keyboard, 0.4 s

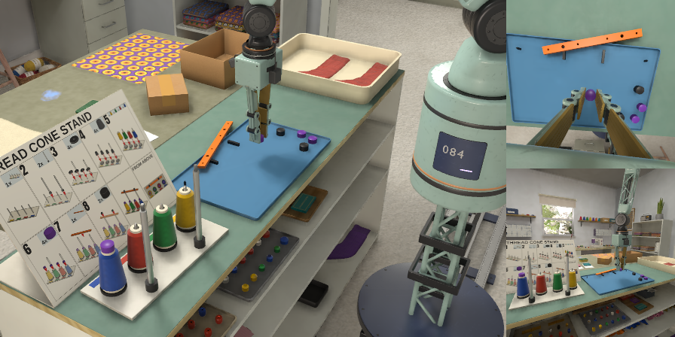R 22 838 1495, 1 100 1, 54 -1 84, 27. Base. Camera 931, 0 54 84, 100 -1 0

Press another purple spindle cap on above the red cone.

> a63 r24 s69 x9
